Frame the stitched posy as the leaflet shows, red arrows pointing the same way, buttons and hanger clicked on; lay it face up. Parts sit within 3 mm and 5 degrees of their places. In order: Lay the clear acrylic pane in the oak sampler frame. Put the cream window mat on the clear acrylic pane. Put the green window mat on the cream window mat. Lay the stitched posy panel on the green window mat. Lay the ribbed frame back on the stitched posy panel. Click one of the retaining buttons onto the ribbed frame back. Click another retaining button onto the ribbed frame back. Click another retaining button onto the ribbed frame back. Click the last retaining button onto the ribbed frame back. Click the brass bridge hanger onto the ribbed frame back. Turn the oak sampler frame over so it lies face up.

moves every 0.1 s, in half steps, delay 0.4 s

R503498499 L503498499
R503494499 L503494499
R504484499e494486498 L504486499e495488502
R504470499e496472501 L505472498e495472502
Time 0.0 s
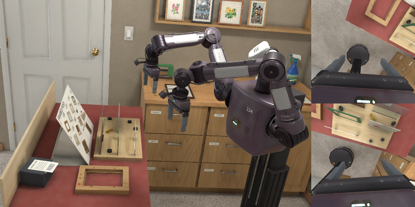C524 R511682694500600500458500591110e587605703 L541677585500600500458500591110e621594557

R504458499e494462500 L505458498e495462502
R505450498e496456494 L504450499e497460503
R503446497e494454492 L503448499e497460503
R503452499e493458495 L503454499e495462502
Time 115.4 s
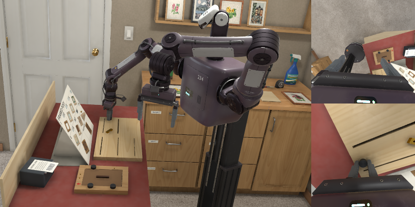C524 R454752731500600500479500402025e508630718 L515643521500600500404500530110e592566510

hold
R504488495
R505478485
R510472461
R512470436
R516476412
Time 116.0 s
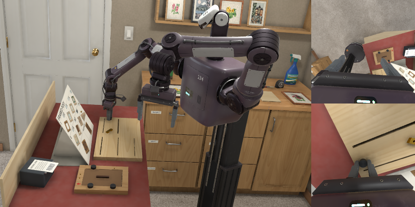C524 R454752731500600500479500402025e508630717 L515643521500600500404500530110e592566510

R519484398
R519490392
R519492392
R519496392
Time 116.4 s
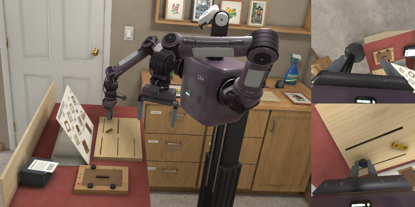C524 R455746720500600501479501402025e511627720 L515643521500600500404500530110e592566510

R517496391
R519496392
R519496392
R519498392
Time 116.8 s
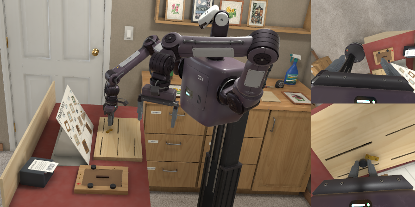C524 R459744697500600501479501402025e512626720 L515643521500600500404500530110e592566510

R517498391
R519498392e448526461
R519500392e445526453
R517500391e442528443
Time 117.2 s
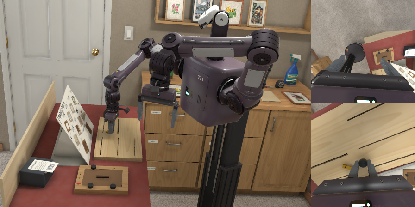C524 R463744673500600501479501402025e506630717 L515643521500600500404500530110e592566510

R521502393
R519500392
R519502392
R519504392
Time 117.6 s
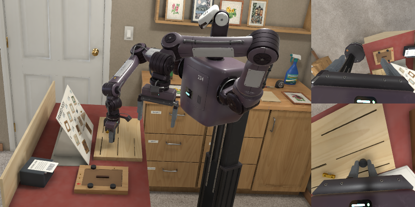C524 R466744649500600500479500402025e496636708 L515643521500600500404500530110e592565510

R519506392
R517510398
R517512409499500502500
R513510433
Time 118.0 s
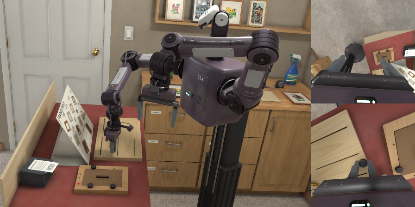C524 R470745626500600501479501402025e484643693 L515643521500600500404500530110e592566510

R509508457
R505504480
hold
hold
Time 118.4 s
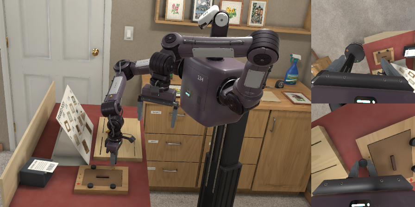C524 R474747604500600501479501402025e477650674 L515644521500600500404500530110e592566510

R501500503
hold
hold
hold
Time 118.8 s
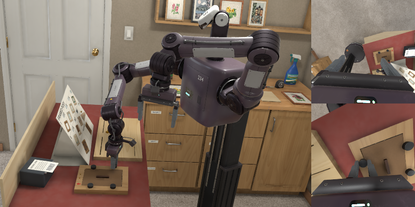C524 R474748600499600500479500402025e476652669 L515643521500600500404500530110e592566510

R501498503
hold
hold
hold
hold
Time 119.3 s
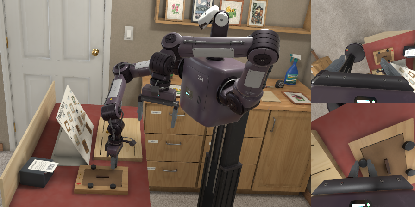C524 R474749601499600500479500402025e476652669 L515644521500600500404500530110e592566510

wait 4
R502504501
R504510499498500499500
R504510499
R502508501
R502506501
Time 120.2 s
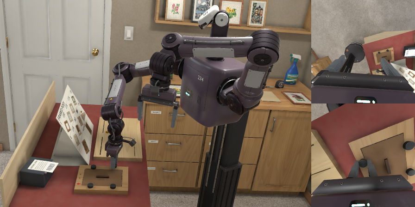C524 R474749601499600500479500402025e476652669 L515643521500600500404500530110e592566510

R502502501
hold
hold
R502504501
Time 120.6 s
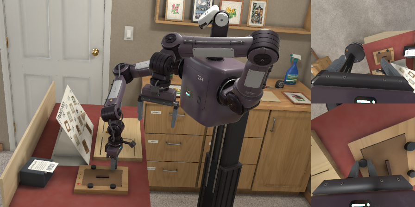C524 R474751601500600500479500402025e476653669 L515643521500600500404500530110e592566510

R502508501e497498490
R502510501
R502514501
hold
R502512501500500500517
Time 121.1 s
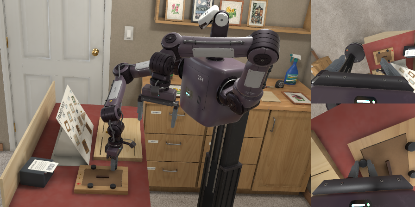C524 R474751601500600500479500402025e476653669 L515644521500600500404500530110e592566510

R502506501
R502500501
hold
hold
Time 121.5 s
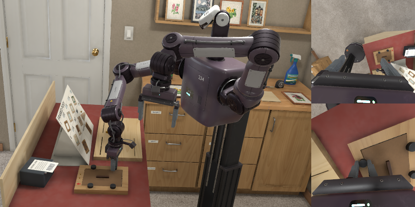C524 R474752601500600500479500402025e476652668 L516643521500600500404500530110e592566510

hold
hold
hold
hold
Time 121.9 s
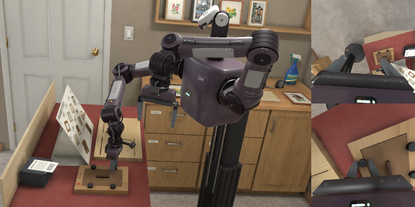C524 R474752601500600500479500402040e476652668 L515644521500600500404500530110e592566510

R500498500
hold
hold
R502488505500498500500
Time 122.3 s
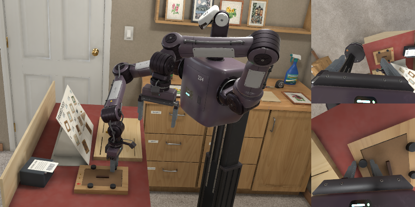C524 R474752601500600500479500402042e476652669 L515643521500600500404500530110e592566510

R502478513500496500494
R496470535500486500500
R491468561500476500500
R487474585500468500500
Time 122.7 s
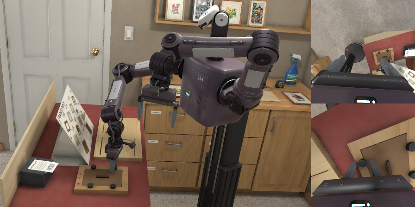C524 R474752601500600500479500402042e476652669 L515643521500600500404500530110e592566510

R486482599500464500500
R484486605500462500500
R484490605500460500500
R484492605501460498500
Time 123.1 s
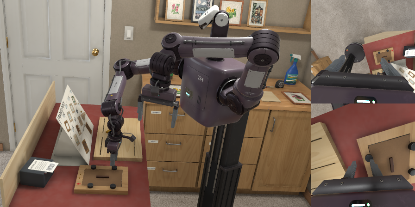C524 R473746608500600500490500401042e477648677 L515644521500600500404500530110e592566510

R484492605500460500500
R484494605500460500500
R484496605502460501500
R484498605500460500500
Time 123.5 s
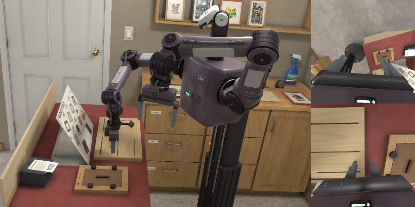C524 R469743631500600500519500402036e485641695 L515643521500600500404500530110e592566510

R484498605500460500500
R484500605500460500500
R484502605502460501500
R486508599502462501500
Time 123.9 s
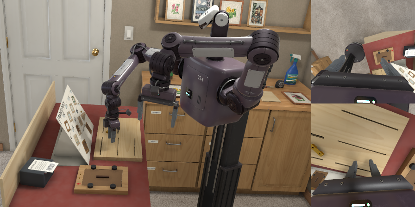C524 R465742654500600500547500412036e496634709 L515643521500600500404500530110e592566510

R486510586499466502500
R492510565499474502500
R496508541500484500500
R498504516500492500500
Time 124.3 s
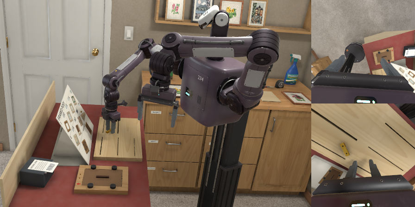C524 R461742677500600500571500430036e506630717 L515643521500600500404500530110e592566510

R501500503
hold
hold
hold
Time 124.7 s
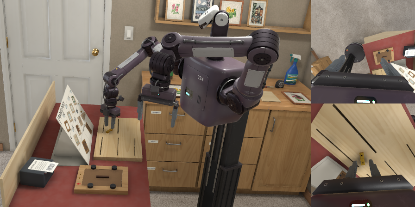C524 R458745692500600500584500445036e510628719 L515643521500600500404500530110e592566510

hold
hold
R503498497
hold
hold
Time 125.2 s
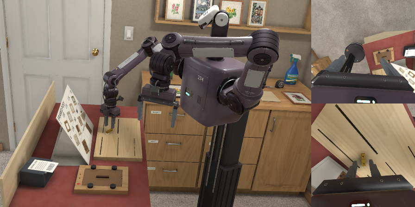C524 R458745692500600500584500446036e510628719 L515643521500600500404500530110e592566510

hold
R503504499502498501500
R503514497
R503524497500498500500
R501526496500498500464
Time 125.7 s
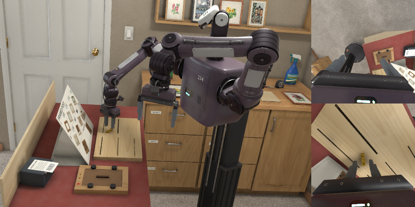C524 R458745692500600500584500446036e510628719 L515643521500600500404500530110e592566510

R503522497
R503512499
R502504501
hold
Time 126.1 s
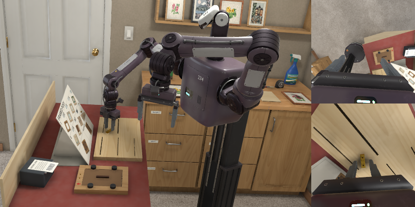C524 R458749692500600500585500447036e508629718 L515643521500600500404500530110e592566510

hold
hold
hold
hold
